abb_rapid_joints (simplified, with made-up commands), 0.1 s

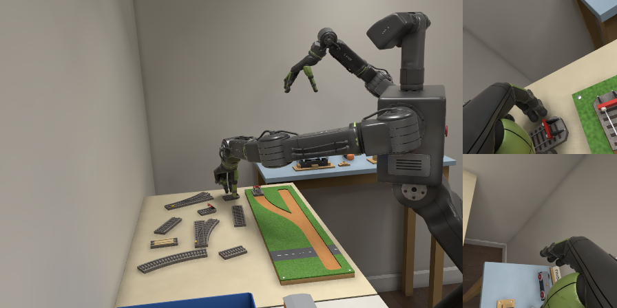R joints 102 69 -58 102 -97 100 -150, 450 -371 360, 0 0 -100, 100 0 0, 96, tips 15 -12 123, 21 106 124, 4 106 125, -13 107 122, -28 104 102. L joints 81 7 -92 52 87 -44 -4, 633 -41 27, 0 0 -100, -68 74 0, 45, tips 15 -17 125, 24 -77 126, 7 -77 125, -10 -40 66, -21 -39 60. Torso joints 413. Base. Camera -38 1366 572, 41 -88 -25, -91 -41 -7
T_ROB_R: MoveAbsJ [102.2,68.8,-57.7,101.5,-97.0,100.4,-150.3], v10, fine, tool0;
T_ROB_R: g_MoveTo 96.0;
T_ROB_R: Set_thumb [14.9,-12.0,123.1];
T_ROB_R: Set_index [21.1,105.6,124.2];
T_ROB_R: Set_middle [3.9,106.3,125.3];
T_ROB_R: Set_ring [-12.5,106.7,121.6];
T_ROB_R: Set_little [-28.1,104.4,102.2];
T_ROB_L: MoveAbsJ [80.6,7.3,-92.3,51.7,87.4,-44.3,-3.7], v10, fine, tool0;
T_ROB_L: g_MoveTo 45.3;
T_ROB_L: Set_thumb [15.0,-16.8,124.6];
T_ROB_L: Set_index [24.3,-77.0,125.8];
T_ROB_L: Set_middle [6.5,-77.1,125.1];
T_ROB_L: Set_ring [-9.9,-39.8,66.5];
T_ROB_L: Set_little [-21.0,-38.8,59.7];
Set_torso [413.1];
Set_base [0.0,0.0,0.0];

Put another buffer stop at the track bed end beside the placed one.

T_ROB_R: MoveAbsJ [102.1,68.9,-57.6,101.5,-97.0,100.4,-150.4], v10, fine, tool0;
T_ROB_L: MoveAbsJ [79.3,6.6,-92.4,50.4,86.8,-43.5,-4.0], v100, fine, tool0;
T_ROB_L: g_MoveTo 45.4;
T_ROB_L: Set_thumb [15.1,-16.6,124.6];
T_ROB_L: Set_index [24.2,-77.4,125.7];
T_ROB_L: Set_middle [6.5,-77.1,125.0];
T_ROB_L: Set_ring [-10.0,-39.9,65.5];
T_ROB_L: Set_little [-20.7,-38.7,59.8];
Set_base [0.1,-0.1,0.0];
